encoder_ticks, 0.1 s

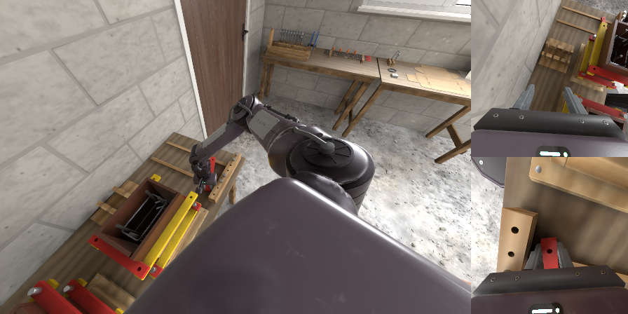R joints 70 35 -123 71 -43 -3 4, 464 -257 15, 0 0 -100, 80 59 0, 30. L joints 109 54 -112 62 -68 36 45, 626 369 415, 25 -43 -87, -87 -50 0, 60. Torso joints 839. Base. Camera 104 -56 810, 38 -46 -80, -77 -64 0
2843,2443,651,2861,1562,2013,2094,30,3292,2658,772,2754,1269,2453,2562,60,839,0,0,2048

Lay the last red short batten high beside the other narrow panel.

2852,2450,653,2874,1555,2010,2096,1,3292,2659,772,2755,1269,2453,2562,60,839,0,0,2048
